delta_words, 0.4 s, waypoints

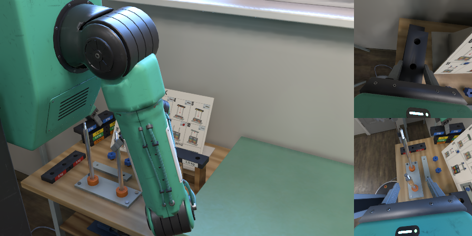R -190 680 1069, -56 76 33, 49 -1 87, 76. L -376 819 1461, 28 87 40, 82 0 -58, 56. Base. Camera 920, -1 48 87, 100 1 0

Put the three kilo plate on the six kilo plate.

R near 1 tipaway 0 L right 18 down 5 away 37 tipaway 1 close 10 B500500500
